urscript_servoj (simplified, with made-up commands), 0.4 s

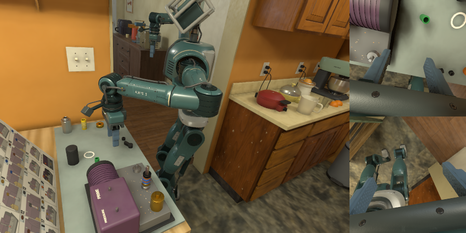R joints -1 123 35 136 -44 86 -125, 252 -243 346, 0 0 -100, 0 -100 0, 110. L joints 85 98 -86 114 90 -89 45, 320 479 170, 0 0 -100, 50 -87 0, 56. Torso joints 465. Base. Camera 157 1067 604, -8 -88 -47, -99 1 13
right: servoj([-0.0092, 2.1523, 0.6091, 2.3726, -0.7687, 1.5022, -2.1794])
right: rq_move(0)
left: servoj([1.4820, 1.7134, -1.4968, 1.9815, 1.5755, -1.5579, 0.7930])
left: rq_move(124)
set_torso([0.465])
set_base([0.000, 0.000, 0.0000])

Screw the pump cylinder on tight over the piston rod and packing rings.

left: servoj([1.4489, 1.4065, -1.4771, 1.8739, 1.5441, -1.5526, 0.9903])
